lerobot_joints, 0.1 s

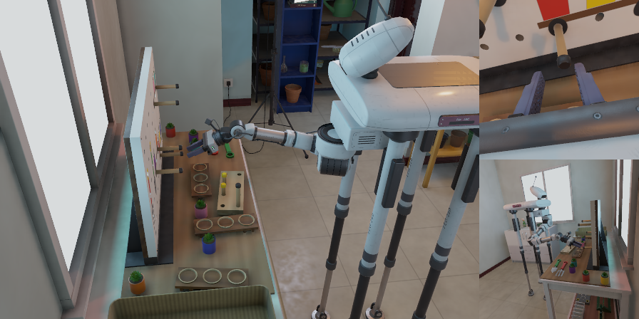R joints 106 66 -84 107 -106 38 -6, 737 -374 124, 90 2 -43, 2 -100 0, 42. Torso joints 618. Base. Camera 678 1201 1116, -8 -83 -55, -100 9 0
{"j1.pos": 106.0, "j2.pos": 65.8, "j3.pos": -83.7, "j4.pos": 106.8, "j5.pos": -105.8, "j6.pos": 37.8, "j7.pos": -6.4, "grip.pos": 39, "t1.pos": 618.4, "forward.pos": 0.0, "left.pos": 0.0, "turn_left.pos": 0.0}

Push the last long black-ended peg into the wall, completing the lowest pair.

{"j1.pos": 108.0, "j2.pos": 72.1, "j3.pos": -83.0, "j4.pos": 113.0, "j5.pos": -105.2, "j6.pos": 47.2, "j7.pos": 0.8, "grip.pos": 39, "t1.pos": 618.4, "forward.pos": 0.3, "left.pos": 0.0, "turn_left.pos": 0.0}
